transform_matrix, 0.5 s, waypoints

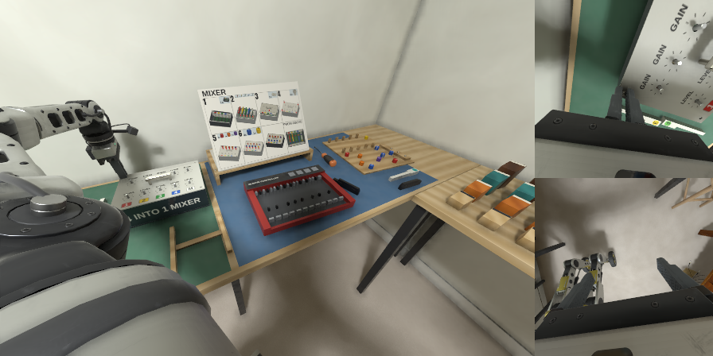R 294 -406 249, 0 0 -100, 0 -100 0, 110. L 166 760 98, 0 0 -100, -31 -95 0, 8. Base. Head 40 37. Camera 107 56 459, 61 51 -61, 64 -77 0
right matrix: 1.000 0.000 0.000 0.294 0.000 -1.000 -0.001 -0.406 0.000 0.001 -1.000 0.249; gripper: 0.110
left matrix: 0.950 -0.314 0.001 0.166 -0.314 -0.950 0.002 0.760 0.000 -0.002 -1.000 0.098; gripper: 0.008
base: 0.000 0.000 0.000
head: 0.699 0.650

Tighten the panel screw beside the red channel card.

right matrix: 1.000 0.000 0.000 0.294 0.000 -1.000 0.000 -0.406 0.000 0.000 -1.000 0.248
left matrix: 0.056 -0.998 0.001 0.166 -0.998 -0.056 0.000 0.759 0.000 -0.001 -1.000 0.099; gripper: 0.000
